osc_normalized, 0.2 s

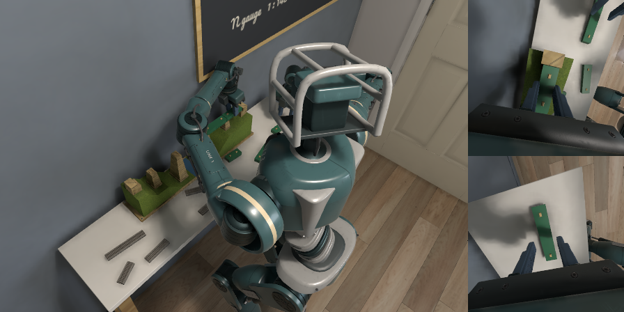R 346 -414 58, 0 0 -100, -100 4 0, 42. L 462 -200 154, 0 -20 -98, -100 0 0, 27. Base. Camera -200 566 1034, 42 -51 -75, -74 -67 3

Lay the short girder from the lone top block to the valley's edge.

[0.000, 0.000, 0.000, 0.000, 0.000, 0.000, 0.24, -0.002, 0.003, -0.039, 0.000, 0.000, 0.000, 1.00, 0.000, 0.000, 0.000]
